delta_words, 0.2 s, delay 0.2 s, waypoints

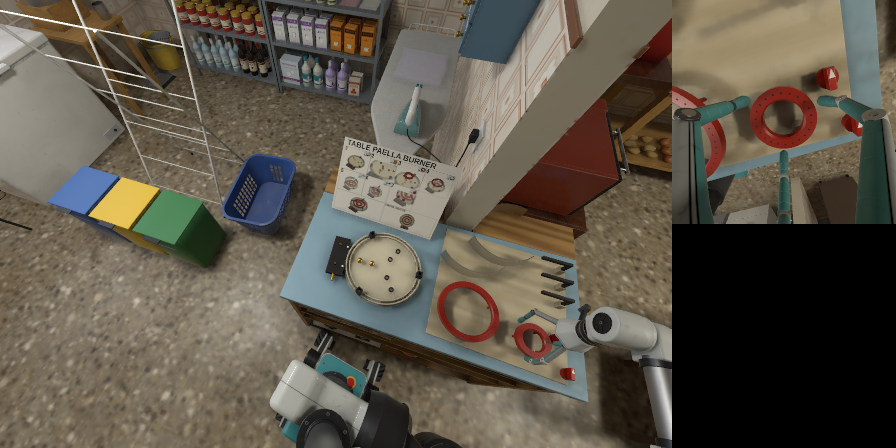R 619 927 82, 0 100 0, 38 0 -93, 114, tips 0 -64 199, 55 32 199, -55 32 200. Base. Camera 1799, -1 88 48, 100 1 0

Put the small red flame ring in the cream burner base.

R down 5 away 1 tipaway 0 close 1i500500500m499500500 B500499500
